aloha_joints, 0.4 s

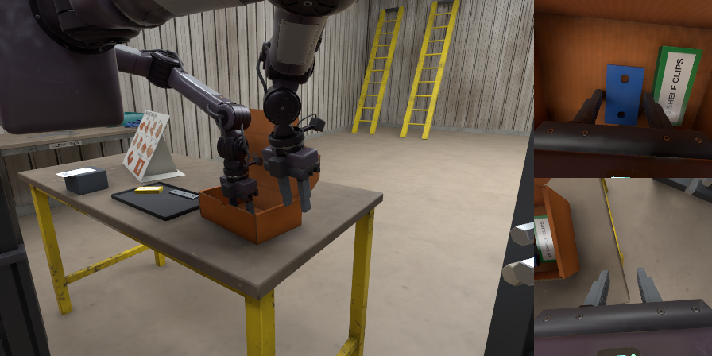R joints 95 76 -112 127 -67 -19 -43, 390 -291 942, 21 0 -98, 1 -100 0, 40. L joints 79 1 -115 79 -62 -12 -11, 440 -40 818, 11 0 -99, 0 -100 0, 60. Torso joints 794. Base. Camera -81 -719 1181, 65 71 -28, 74 -68 -2
[1.381, 0.023, -2.002, 1.376, -1.086, -0.214, -0.201, 0.54, 1.661, 1.324, -1.959, 2.223, -1.172, -0.324, -0.743, 0.36, 0.794, 0.000, 0.000, 0.000]

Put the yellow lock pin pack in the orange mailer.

[1.495, 0.063, -1.941, 1.504, -1.177, -0.162, -0.123, 0.54, 1.661, 1.324, -1.959, 2.224, -1.172, -0.325, -0.743, 0.36, 0.794, 0.000, 0.000, 0.000]
